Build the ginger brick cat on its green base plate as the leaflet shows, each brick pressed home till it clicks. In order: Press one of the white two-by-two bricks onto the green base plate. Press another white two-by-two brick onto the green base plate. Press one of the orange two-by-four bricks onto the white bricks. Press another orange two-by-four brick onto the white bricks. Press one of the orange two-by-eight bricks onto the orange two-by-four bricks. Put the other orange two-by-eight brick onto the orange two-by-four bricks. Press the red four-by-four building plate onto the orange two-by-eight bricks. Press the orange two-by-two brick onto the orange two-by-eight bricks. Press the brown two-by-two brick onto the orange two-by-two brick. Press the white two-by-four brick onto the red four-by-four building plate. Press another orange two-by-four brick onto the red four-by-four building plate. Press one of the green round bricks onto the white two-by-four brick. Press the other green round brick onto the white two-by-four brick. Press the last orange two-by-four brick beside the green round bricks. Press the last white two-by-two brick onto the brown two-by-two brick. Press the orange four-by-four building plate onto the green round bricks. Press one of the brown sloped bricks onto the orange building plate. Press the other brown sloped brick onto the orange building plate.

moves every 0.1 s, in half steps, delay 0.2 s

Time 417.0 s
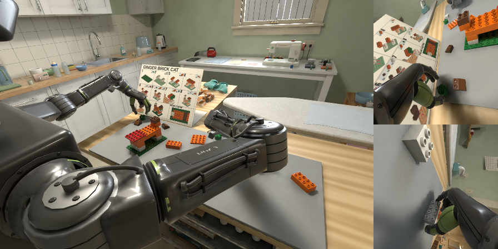C530 R560615370535564432589500546047t515504625i515589626m506544574r490540566l479539560e534557320 L430608473504600499400504503045t515483625i524423625m507423625r490460566l479461560e366571414

Rt500506500i500493500m500500499r500500499
Rt501515499i501485499m500500497r500500497l500500498
Rt501520498i502480498l501500497
Rm500500497r500500497
R499494497t501521497i502479497m500500497r500500497l501501497
R499488497m500500497
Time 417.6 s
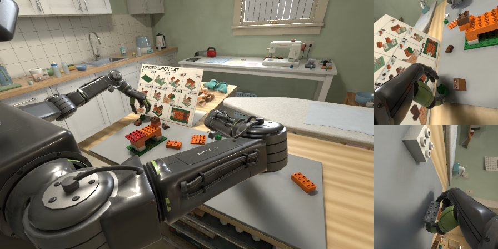C530 R560615370535564432589500546039t515510625i515583626m506544571r490540563l479539557e534557320 L430608473504600499400504503045t515483625i524423625m507423625r490460566l479461560e366571414

R498476499m500500497r500500497l500500498
R498466499502502501500t501520498i501480497m500500497r500501497l500500498
R498470496511502505500t501518498i501482497m500500497l500500498
R495482494521500512500t501516499i501484498m500500497r500501497l500501498
